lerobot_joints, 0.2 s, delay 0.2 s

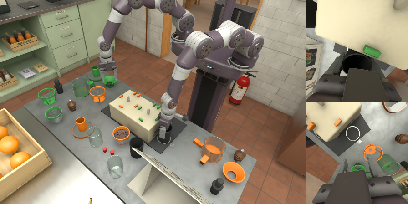R joints 27 50 16 83 0 31 -92, 460 -397 194, -1 0 -100, 90 -43 -1, 62. L joints -19 65 17 82 0 15 -54, 452 52 78, 1 0 -100, -96 -29 -1, 71. Torso joints 857. Base. Camera 1006 421 903, -56 -47 -68, -68 74 4
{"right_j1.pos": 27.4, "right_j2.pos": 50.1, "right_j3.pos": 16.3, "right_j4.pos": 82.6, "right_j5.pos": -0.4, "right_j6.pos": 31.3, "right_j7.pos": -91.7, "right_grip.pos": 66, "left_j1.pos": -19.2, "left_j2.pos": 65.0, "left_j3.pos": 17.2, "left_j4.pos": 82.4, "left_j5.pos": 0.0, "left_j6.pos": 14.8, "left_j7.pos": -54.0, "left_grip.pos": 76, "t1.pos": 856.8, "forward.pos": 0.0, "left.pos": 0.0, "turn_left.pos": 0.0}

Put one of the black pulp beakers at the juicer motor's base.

{"right_j1.pos": 27.4, "right_j2.pos": 50.1, "right_j3.pos": 16.3, "right_j4.pos": 82.6, "right_j5.pos": -0.4, "right_j6.pos": 31.3, "right_j7.pos": -91.7, "right_grip.pos": 66, "left_j1.pos": -19.3, "left_j2.pos": 65.1, "left_j3.pos": 17.2, "left_j4.pos": 82.3, "left_j5.pos": -0.1, "left_j6.pos": 15.0, "left_j7.pos": -53.8, "left_grip.pos": 90, "t1.pos": 856.9, "forward.pos": 0.0, "left.pos": 0.0, "turn_left.pos": 0.0}
